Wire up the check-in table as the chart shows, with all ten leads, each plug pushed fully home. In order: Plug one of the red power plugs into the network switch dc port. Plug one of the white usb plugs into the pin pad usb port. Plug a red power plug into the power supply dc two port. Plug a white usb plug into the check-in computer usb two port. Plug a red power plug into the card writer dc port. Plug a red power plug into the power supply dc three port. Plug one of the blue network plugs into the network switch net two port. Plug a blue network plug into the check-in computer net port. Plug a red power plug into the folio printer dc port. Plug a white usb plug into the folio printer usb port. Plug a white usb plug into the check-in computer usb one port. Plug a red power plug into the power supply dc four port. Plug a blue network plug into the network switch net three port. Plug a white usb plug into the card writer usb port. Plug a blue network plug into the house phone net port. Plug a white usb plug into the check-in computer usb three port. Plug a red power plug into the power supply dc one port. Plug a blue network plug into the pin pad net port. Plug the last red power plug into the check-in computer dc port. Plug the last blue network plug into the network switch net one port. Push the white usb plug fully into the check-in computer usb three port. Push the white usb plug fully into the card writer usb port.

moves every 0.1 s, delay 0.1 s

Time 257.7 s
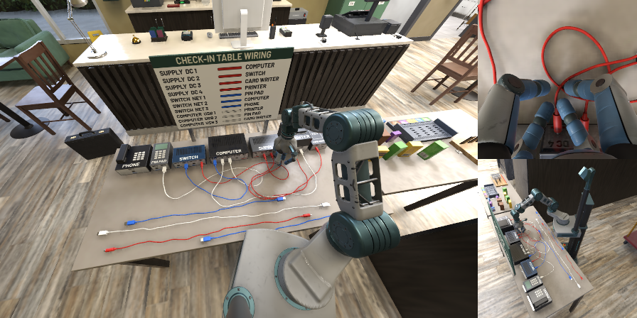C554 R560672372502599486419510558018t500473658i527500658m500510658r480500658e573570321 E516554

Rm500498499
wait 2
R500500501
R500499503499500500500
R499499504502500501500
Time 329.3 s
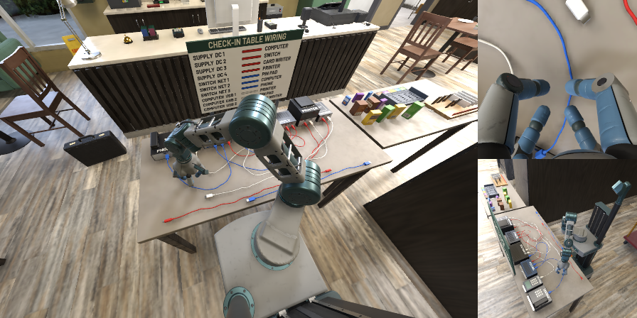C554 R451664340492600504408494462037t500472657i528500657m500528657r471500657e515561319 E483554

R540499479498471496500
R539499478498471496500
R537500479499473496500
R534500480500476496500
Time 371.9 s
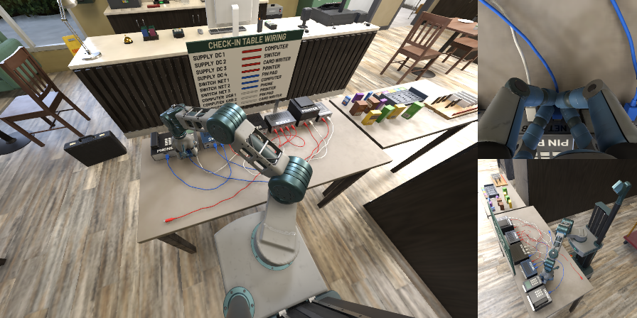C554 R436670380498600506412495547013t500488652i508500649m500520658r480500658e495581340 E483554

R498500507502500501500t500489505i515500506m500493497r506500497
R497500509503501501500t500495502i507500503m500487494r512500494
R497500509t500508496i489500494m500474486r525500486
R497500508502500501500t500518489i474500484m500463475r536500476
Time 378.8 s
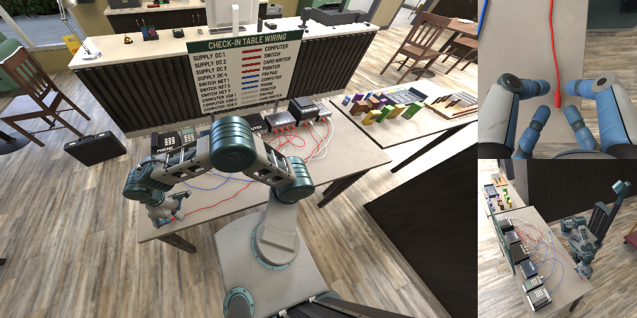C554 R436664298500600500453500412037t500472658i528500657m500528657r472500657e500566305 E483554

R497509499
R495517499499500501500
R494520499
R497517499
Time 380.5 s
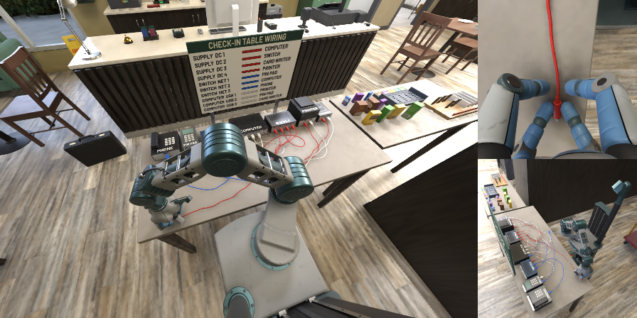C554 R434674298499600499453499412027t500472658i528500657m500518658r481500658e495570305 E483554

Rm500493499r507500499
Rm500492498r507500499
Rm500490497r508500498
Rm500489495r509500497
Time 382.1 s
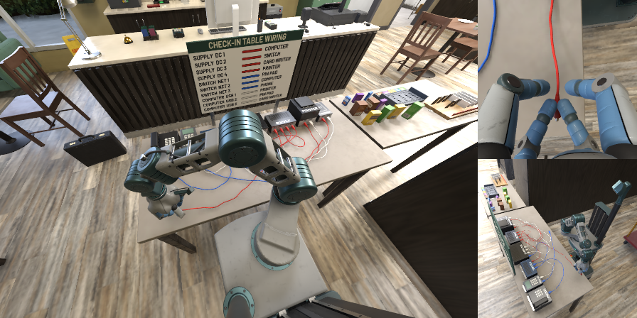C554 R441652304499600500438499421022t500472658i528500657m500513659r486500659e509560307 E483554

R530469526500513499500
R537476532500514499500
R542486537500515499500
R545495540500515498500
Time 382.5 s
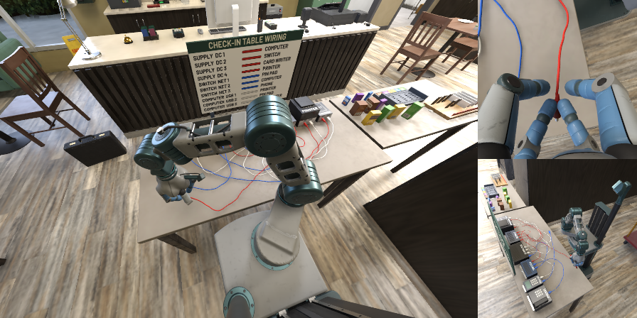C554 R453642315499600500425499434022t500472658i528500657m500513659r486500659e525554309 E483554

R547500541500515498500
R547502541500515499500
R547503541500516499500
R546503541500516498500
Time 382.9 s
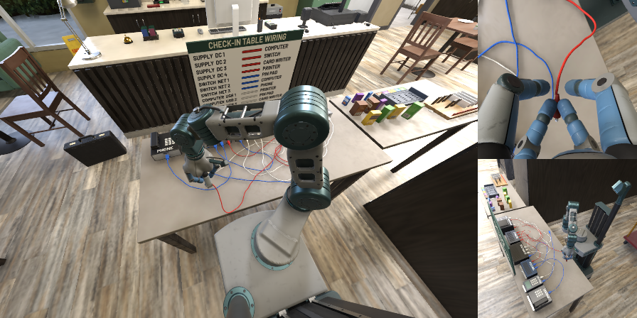C554 R473642332500600500412500452022t500472658i528500657m500514659r486500659e538551310 E483554

R546503541500516498500
R546503541500515499500e519502501
R546503542500515499500e517503502
R546503541500516499500e514504505
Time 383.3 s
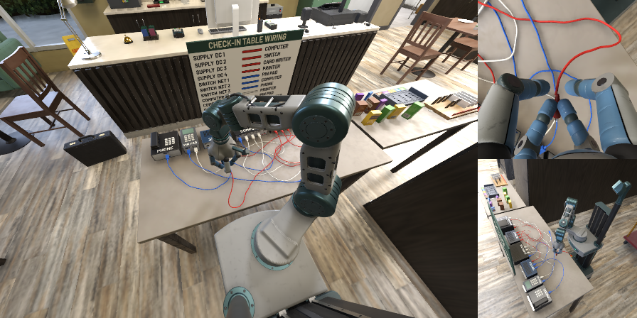C554 R493643349501600499404501474022t500472658i528500657m500514659r486500659e547551311 E483554

R545504542500516499500
R546505542500516499500
R545509541500515499500
R544513540500515499500
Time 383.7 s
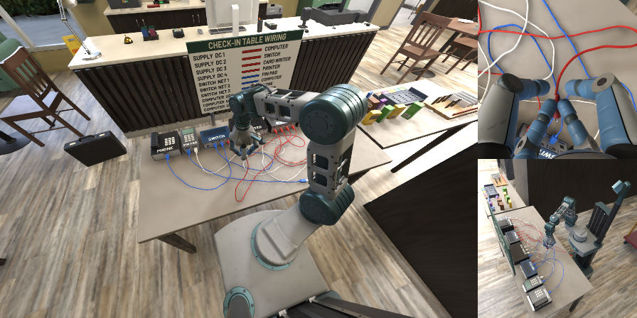C554 R513645367502600497400502497022t500472658i528500657m500514659r486500659e552553316 E483554

R543518540500516499500
R543522539500516499500
R542524538501516499500
R540524537501515499500
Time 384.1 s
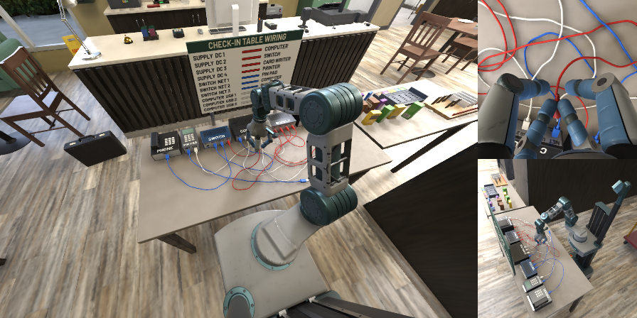C554 R534655386502600496403503523022t500472658i528500657m500514659r486500659e555558327 E483554

R537524535500514500500
R532522532500513500500e510521526
R524519529501511499500
R515516527501509499500
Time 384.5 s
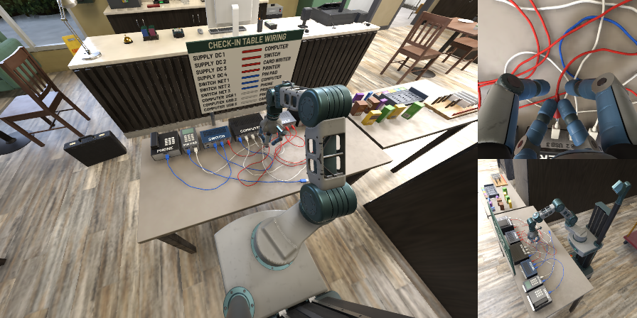C554 R547663398501600494408503539022t500472658i528500657m500514659r486500659e559567339 E483554

R502513526501506500500
R495510523500503500500
R493506518
R495505514
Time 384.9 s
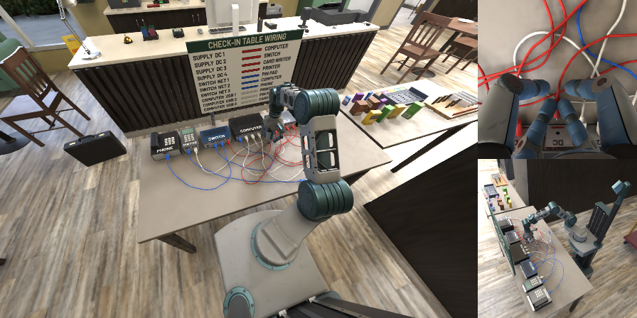C554 R548668408501600494411504546022t500472658i528500657m500514659r486500659e557573348 E483554

R497503508
hold
R500499500501500500500
hold
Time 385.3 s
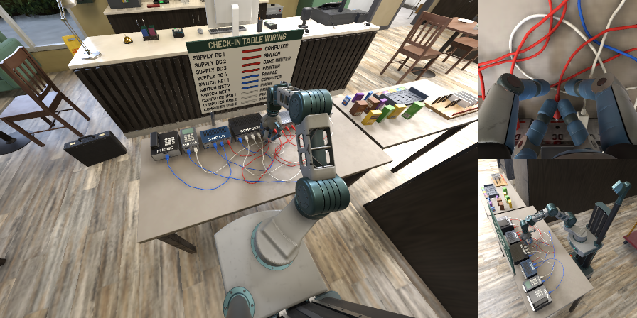C554 R547669411501600494411504546022t500472658i528500657m500514659r486500659e556574350 E483554

R500500500
R498500504500498500500
R497500508500497500500
R497500508
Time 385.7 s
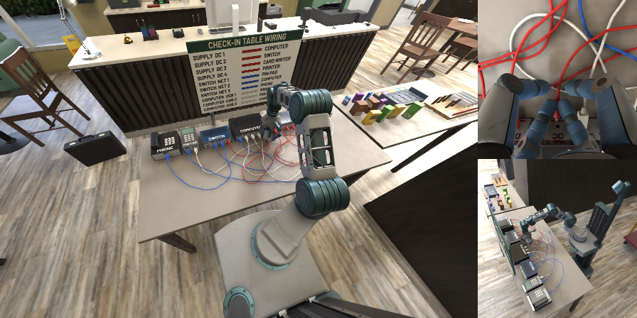C554 R546669413501600495410503544022t500472658i528500657m500514659r486500659e556575351 E483554

R498500506
R499499503
R499499503
R499499503
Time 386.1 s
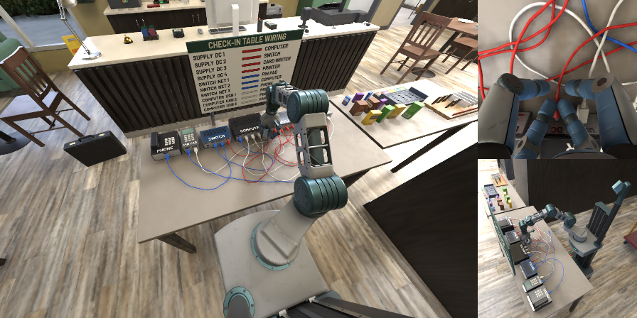C554 R546669414501600495410504544022t500472658i528500657m500513659r486500659e555575352 E483554

R499500503
R499499503
R498499504
hold
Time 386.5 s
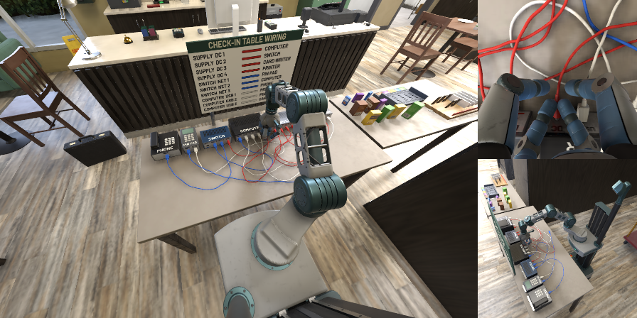C554 R546669415501600494410504544022t500472658i528500657m500514659r486500659e555576353 E483554

hold
Rm500497497r503500497
Rm500498498r502500498
R499499502
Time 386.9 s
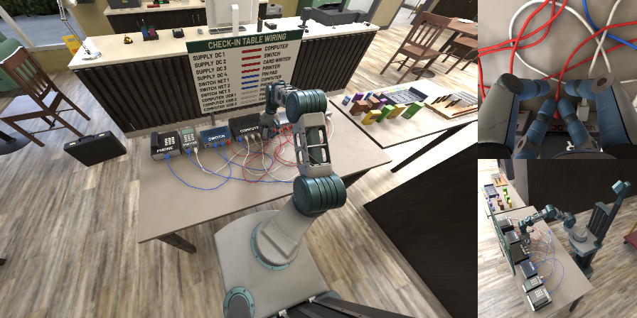C554 R546669415501600494410504544023t500472658i528500657m500514659r486500659e555576353 E483554

Rm500499500r501500500
R500499500t500499500i501500500m500501501r499500501
R501500498t500497500i503500500m500503501r497500501
R502500495t500501500i499500500
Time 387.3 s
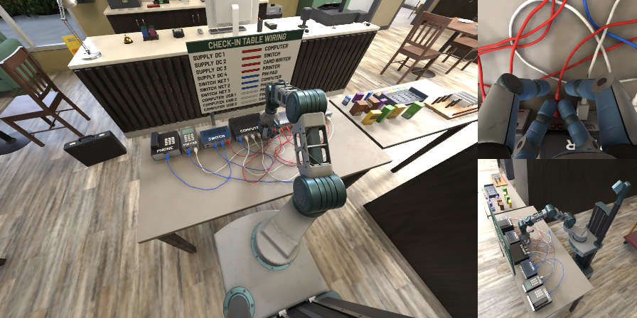C554 R546669415501600495410503544024t500472658i528500657m500515659r485500659e555576353 E483554

R503501492500501499500t500503500i496500500m500502500r498500500
R503502491499502499500t500504500i495500500m500502499r497500499
R502504492497502499500m500510499r490500499
R501506495496501499500m500509499r491500499
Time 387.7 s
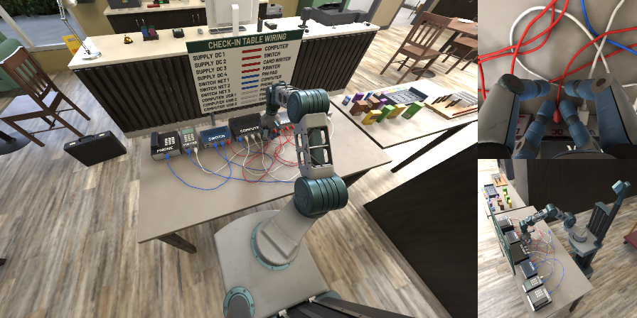C554 R547669412502600494411505545024t500474658i525500657m500517659r482500659e555575352 E483554

R500507498495501499500r494500499
R500507500495500498500m500502499
R500504501497500499500
R500502500
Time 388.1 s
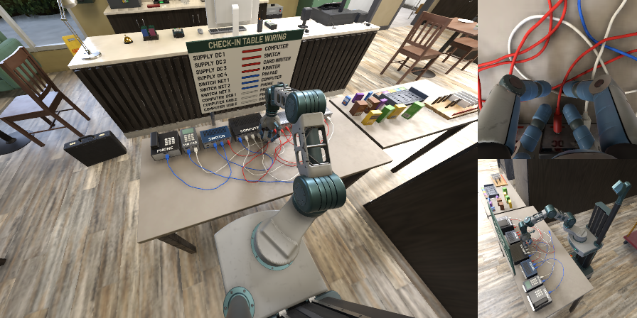C554 R547672411504599487411509545031t500475658i525500657m500525658r475500658e554577355 E483554

hold
hold
Rm500499500r506500500
Rm500494501
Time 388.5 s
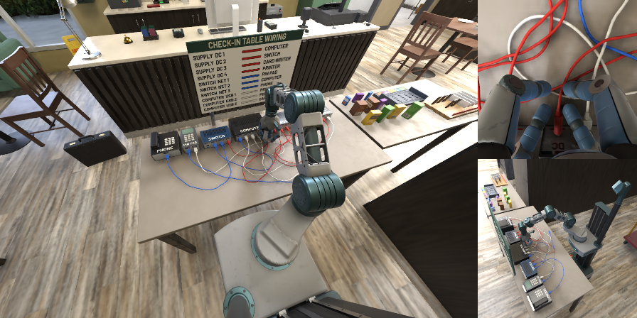C554 R547672411504599487411509545031t500475658i524500657m500524657r477500658e554577355 E483554

hold
Rr506500500
Rm500498500r506500500
Rr506500500
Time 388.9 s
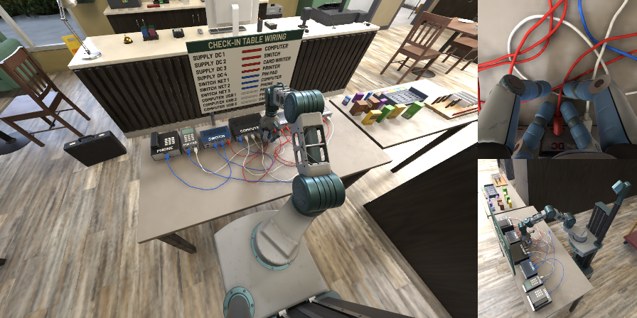C554 R547672411504599487411509545026t500475658i524500657m500519658r484500658e554577355 E483554

Rr506500500
Rr506500500
hold
hold
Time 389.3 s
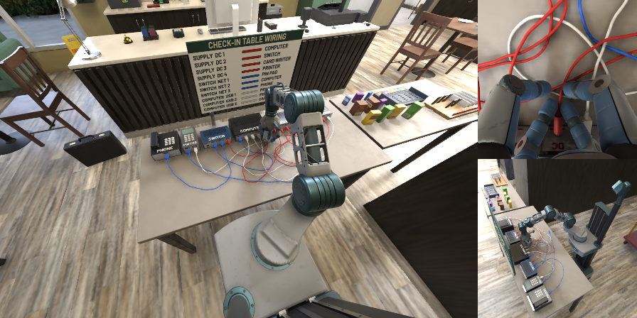C554 R547672411504599487411509545026t500475658i524500657m500519658r489500658e554577355 E483554

R499499501
R499498502m500499500
R499497502502500500500m500498500r501500499
R499496503505500501500m500497500r502500498
R499497503508500503500r501500498
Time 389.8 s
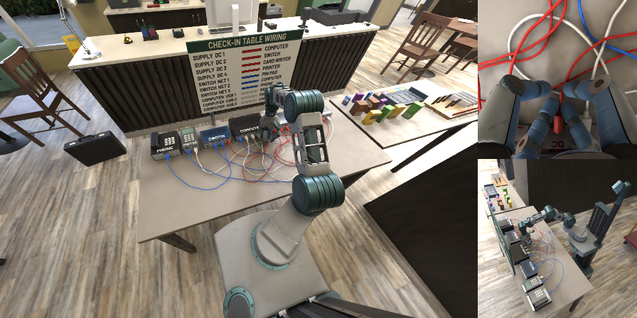C554 R547672412504599489411509546025t500475658i525500657m500519659r491500658e554576354 E483554

R500498504509500503500
R499499505510500503500r499500499
R498500506510500503500r497500501e508497487
R498500507507500503500r495500503
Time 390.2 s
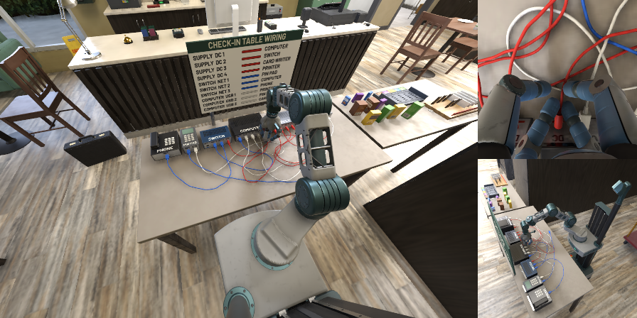C554 R547671413500600501411500546025t500475658i525500657m500519659r493500655e557573348 E483554

R498499509
R497500509r500500502
R498499509502501500500r503500500
R498499509r505500499
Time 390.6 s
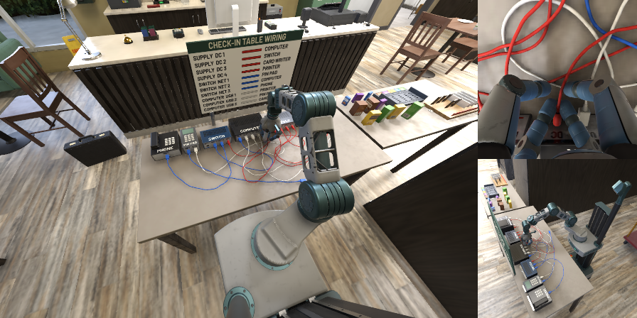C554 R546672414498600504411497546021t500475658i525500657m500515658r488500659e558574348 E483554

R498500509r507500498
R498501509r508500496
R498501508r509500495
R500500501
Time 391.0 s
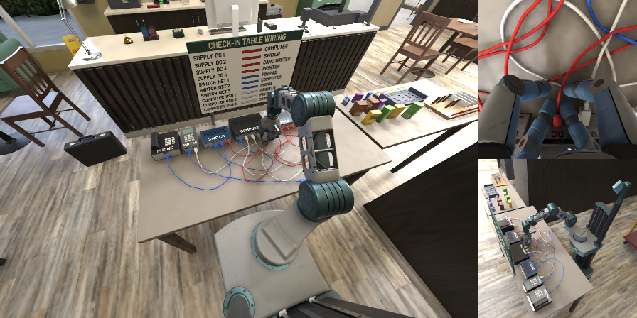C554 R546672415498600505411496546021t500475658i525500657m500515658r489500659e558575348 E483554

R502498496
R502498495
Rr502500498
Rr501500498
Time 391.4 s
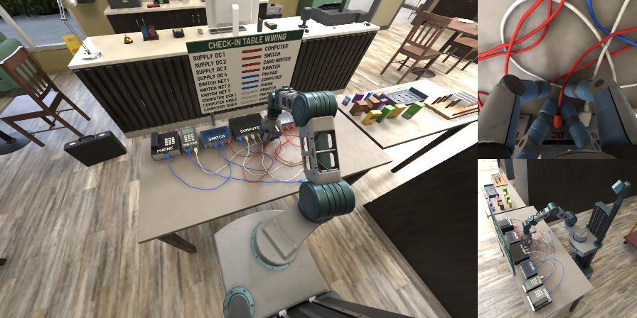C554 R546672413498600506411496546024t500475658i525500657m500518659r491500658e558573346 E483554

Rr500500498
Rt500499500i502500500m500509498r484500500
Rt500497500i503500501m500513498r478500500
Ri503500500r478500499
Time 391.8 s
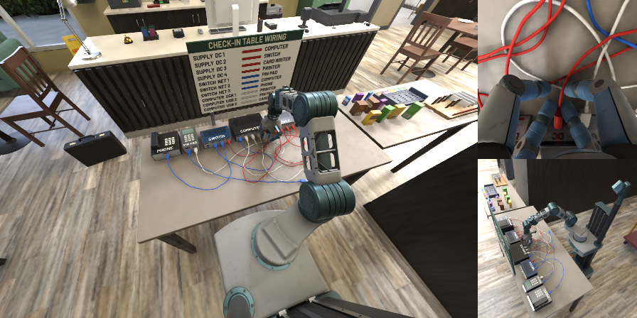C554 R546672413498600506411496546031t500474658i526500657m500524658r479500657e558573346 E483554

Ri502500500m500505500r491500500
R500500499r500500501
R501500498m500499500r503500501
R501499498r503500500
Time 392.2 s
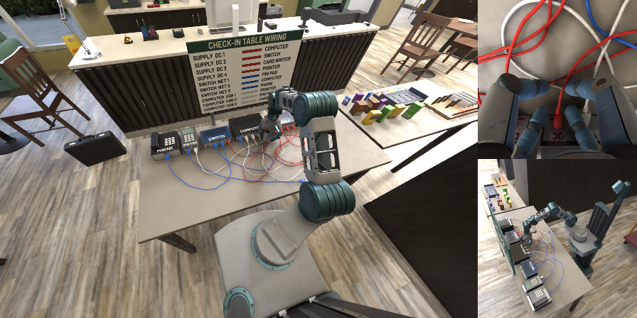C554 R547672412498600506411496546038t500472658i528500657m500529657r471500658e559573346 E483554

R501498498
R501496497
R502491494
R504486490
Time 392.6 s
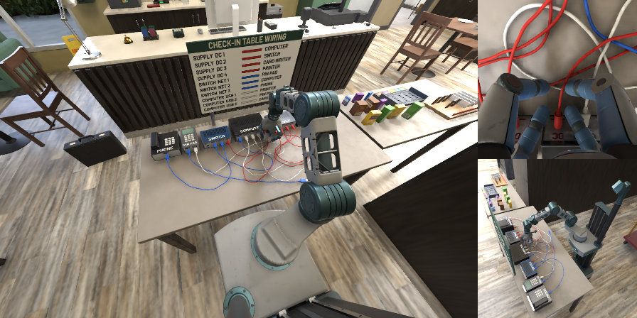C554 R547669410498600506411496546038t500472658i528500657m500529657r472500657e559571344 E483554

R508485481500503500500
R511487473500507500500
R513491468499515500500
R513495466498523500500
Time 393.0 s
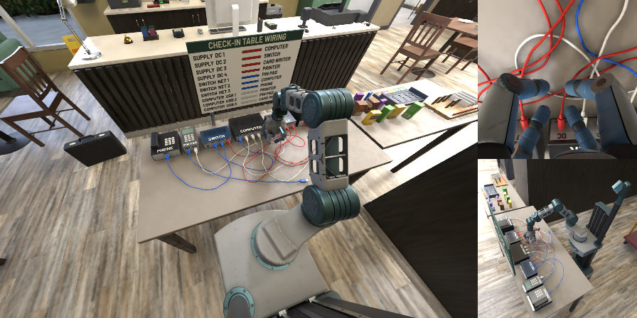C554 R551665401499600506417496556038t500472658i528500657m500529657r472500657e562564335 E483554

R513498465498527500500
R513499465499528500500
R514500465499528500500
R514500466498527500500
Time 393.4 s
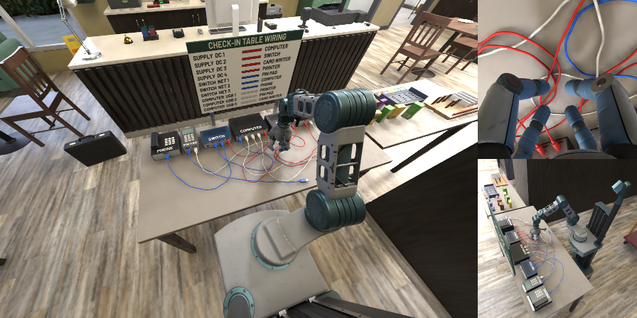C554 R557664386501600505446496584038t500472658i528500657m500529657r472500657e565558324 E483554

R514500466498527501500e509492476
R513500466498527501500e509493475
R514499466498528501500e509493475
R514499468499528501500
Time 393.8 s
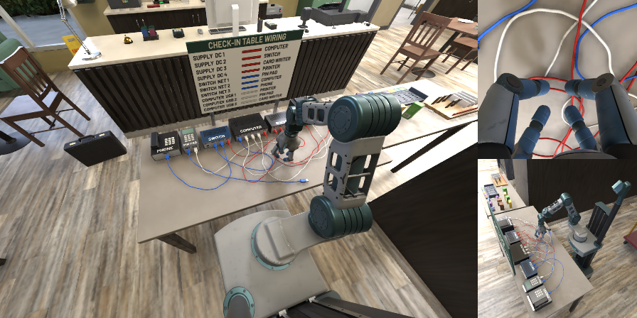C554 R564664369502600503489498599038t500472658i528500657m500529657r472500657e569555313 E483554

R515500468499527501500
R515500467499527501500
R515500467499528501500
R515500468499528501500
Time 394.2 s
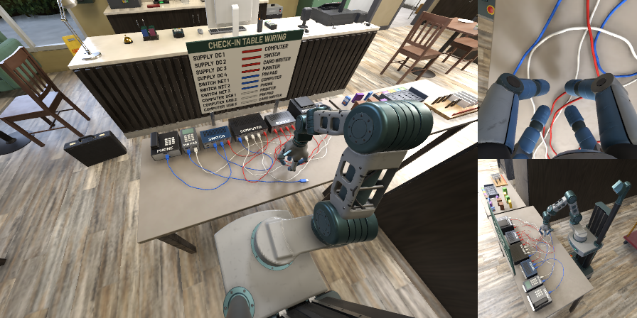C554 R569664357501600502525498597038t500472658i528500657m500529657r472500657e572552302 E483554

R515500469498526501500
R514500471499525501500
R512500476499521501500
R509500482499515500500
